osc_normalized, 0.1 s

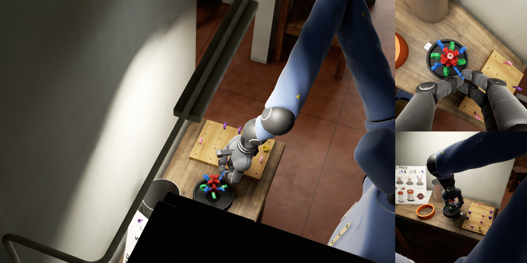R 545 -15 88, 29 -1 -96, 61 -77 20, 0, tips 0 -6 175, 15 9 178, -15 3 174. Camera 110 1013 1655, 30 -56 -78, -87 -49 2

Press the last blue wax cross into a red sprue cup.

[0.003, 0.004, -0.002, -0.026, -0.024, -0.027, 1.00, 0.000, 0.000, 0.000, 0.000, 0.000, 0.000, 0.000, 0.000, 0.000]
